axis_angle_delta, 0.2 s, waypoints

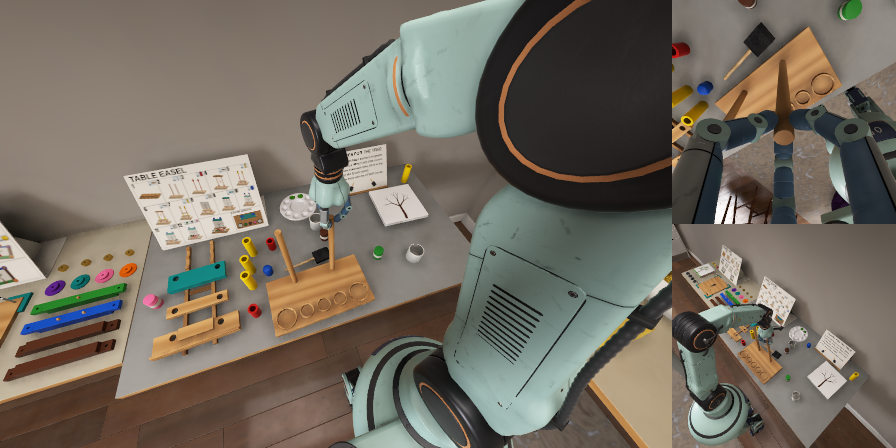R 398 92 1098, -1 -1 -100, -90 -44 1, 13, tips 0 -15 146, 13 6 145, -12 6 146. Base. Head -17 53. Camera 40 188 1562, 58 -18 -79, -30 -96 0

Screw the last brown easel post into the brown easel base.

position: 0.0 0.0 0.1; rotation: 0.24 -0.40 0.89 0.5; gripper: 2.8; thumb: 0.0 -0.8 0.0; index: 0.6 0.4 0.0; middle: -0.7 0.5 0.0
base: 0.0 0.0 0.0
head: 1.0 0.0
